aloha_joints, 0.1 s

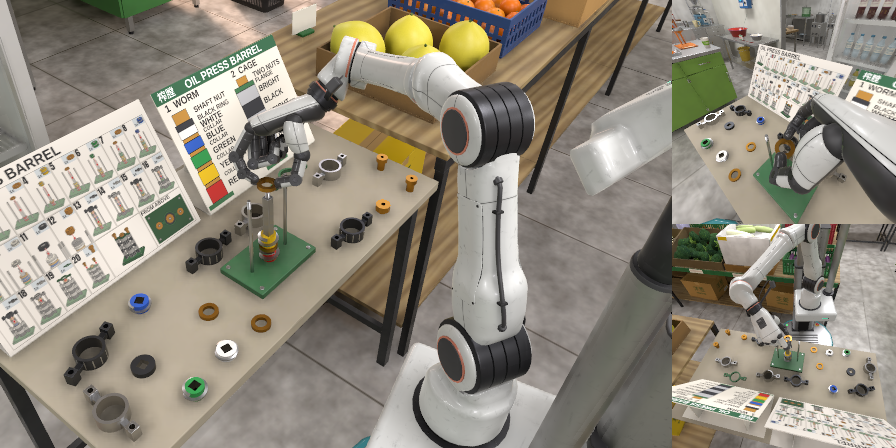R joints 42 14 97 21 93 -85, 538 -165 213, -14 54 -83, 98 22 -2, 16, tips 25 40 155, 24 92 157, 9 64 88, -14 62 79, -31 60 72. Torso joints 406. Base. Camera 74 635 959, 27 -69 -67, -91 -41 6
[0.736, 0.244, 1.688, 0.373, 1.619, -1.490, 0.12, 0.025, 0.040, 0.155, 0.024, 0.092, 0.157, 0.009, 0.064, 0.088, -0.014, 0.062, 0.079, -0.031, 0.060, 0.072, 0.406, 0.000, 0.000, 0.000]

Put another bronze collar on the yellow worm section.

[0.727, 0.236, 1.700, 0.369, 1.585, -1.480, 0.01, 0.026, 0.050, 0.151, 0.025, 0.084, 0.153, 0.009, 0.064, 0.089, -0.015, 0.061, 0.079, -0.031, 0.059, 0.072, 0.406, 0.000, 0.000, 0.000]
